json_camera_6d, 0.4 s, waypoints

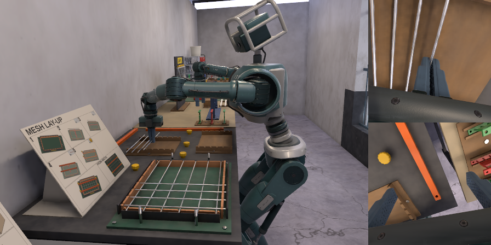R 97 -119 1755, 5 97 22, 34 -23 91, 110. L -158 88 1467, 4 97 22, 99 0 -16, 3. Base. Camera 436, -5 -97 -22
{"right": {"position": [0.097, -0.119, 1.755], "rotation": [-0.939, -0.029, 0.344, 0.341, -0.229, 0.912], "gripper": 0.110}, "left": {"position": [-0.158, 0.088, 1.467], "rotation": [0.159, -0.225, 0.961, 0.987, -0.003, -0.163], "gripper": 0.003}, "base": [0.000, 0.000, 0.000]}

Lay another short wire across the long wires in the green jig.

{"right": {"position": [0.098, -0.119, 1.755], "rotation": [-0.939, -0.029, 0.343, 0.341, -0.229, 0.912], "gripper": 0.110}, "left": {"position": [-0.146, 0.053, 1.415], "rotation": [0.017, -0.223, 0.975, 0.999, -0.038, -0.026], "gripper": 0.000}, "base": [0.000, 0.000, 0.000]}
